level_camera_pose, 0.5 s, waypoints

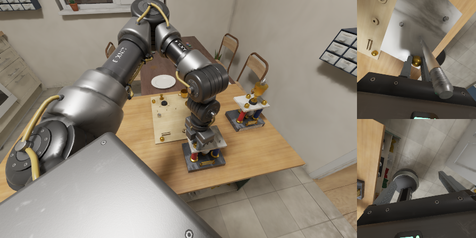R 578 371 53, 0 100 0, 76 0 -65, 110. L 72 477 295, 0 100 0, 50 0 -86, 23. Base. Head 41 48. Camera 636, 0 74 67, 100 0 0
R645593263500600500576500435110 L518619324500600500550500414023 B500500500 E500500

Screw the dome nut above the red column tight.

L518619324500600500514500401038
